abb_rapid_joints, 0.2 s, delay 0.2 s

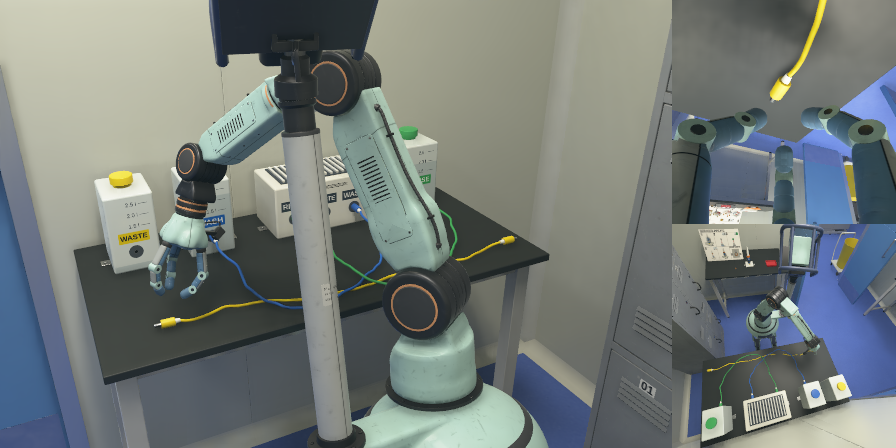R joints -36 13 105 21 48 -155, 326 353 878, -15 37 -92, -99 2 17, 37, tips 0 -26 146, 23 13 147, -23 13 146. Torso joints 117. Base. Camera -784 523 1521, 82 -39 -43, -43 -90 -1
MoveAbsJ [-36.0,12.8,105.4,21.2,48.4,-155.4], vmax, fine, tool0;
g_MoveTo 36.5;
Set_thumb [0.0,-25.8,146.4];
Set_index [22.7,12.8,146.6];
Set_middle [-23.3,13.5,146.4];
Set_torso [117.2];
Set_base [0.0,0.0,0.0];

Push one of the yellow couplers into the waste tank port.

MoveAbsJ [-36.8,13.5,104.8,21.5,48.6,-156.1], vmax, fine, tool0;
g_MoveTo 36.4;
Set_thumb [0.0,-25.9,146.4];
Set_index [22.9,12.4,146.3];
Set_middle [-23.7,13.2,146.6];
Set_base [0.2,0.0,0.0];
